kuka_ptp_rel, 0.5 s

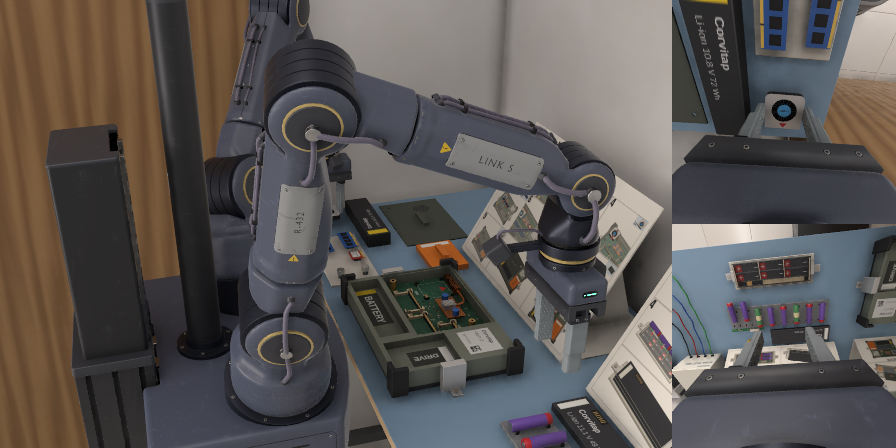R joints 8 4 -4 105 -21 68 -4, 375 -340 243, 0 0 -100, 0 100 0, 60. L joints 35 27 -24 103 -1 34 35, 293 535 40, 1 1 -100, -100 2 -1, 53. Torso joints 536. Base. Camera -84 -1099 845, 21 87 -45, 97 -25 -3

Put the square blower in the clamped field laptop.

R: PTP_REL {A1 -0.02, A2 0.10, A3 0.01, A4 -0.08, A5 -0.01, A6 0.02, A7 0.04}
L: PTP_REL {A1 -14.23, A2 -11.09, A3 0.22, A4 7.47, A5 -11.46, A6 6.55, A7 2.84}
L: GRIP(43.1)
